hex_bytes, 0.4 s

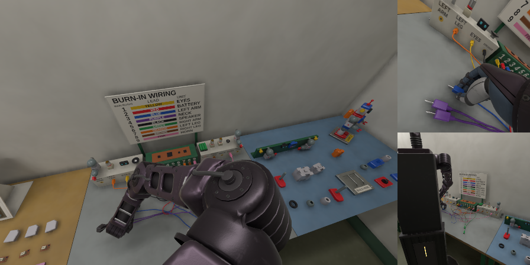R -327 782 218, -11 99 -1, -10 0 99, 7, tips 12 29 104, 20 47 105, 5 49 104, -8 33 53, -18 33 48. Base. Head -60 46. Camera 795, 0 72 69, 100 0 0

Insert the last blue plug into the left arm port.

82980166C800800800FFF7FA7B482D80381781980381681C8028037E38048017DB800800800800800
